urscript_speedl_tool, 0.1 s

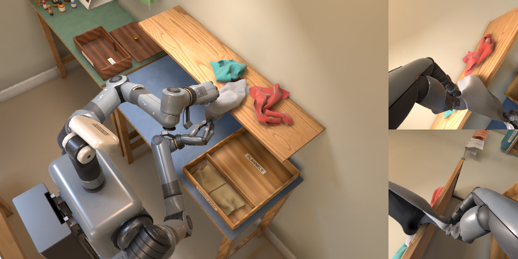R 120 1132 818, 58 -35 73, 78 0 -62, 0, tips 16 38 124, 24 48 124, 6 48 125, -13 47 121. L 106 953 796, 18 85 50, -87 38 -33, 0, tips 13 -37 124, 24 -50 125, 6 -51 125, -13 -47 121. Base. Camera 2259, 4 82 57, 100 -5 0

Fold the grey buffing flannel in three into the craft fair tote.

speedl(in_tool([-0.024, -0.018, 0.061, 0.07, 0.00, 0.03]), a=5) # right
rq_move(255) # right
set_thumb([0.000, 0.000, 0.000]) # right
set_index([0.000, 0.000, 0.000]) # right
set_middle([0.000, 0.000, 0.000]) # right
set_ring([0.000, 0.000, 0.000]) # right
speedl(in_tool([-0.035, -0.045, 0.036, -0.02, -0.01, -0.03]), a=5) # left
rq_move(255) # left
set_thumb([0.000, 0.000, 0.000]) # left
set_index([0.000, 0.000, 0.000]) # left
set_middle([0.000, 0.000, 0.000]) # left
set_ring([0.000, 0.000, 0.000]) # left
set_base([-0.063, 0.000, -0.06])
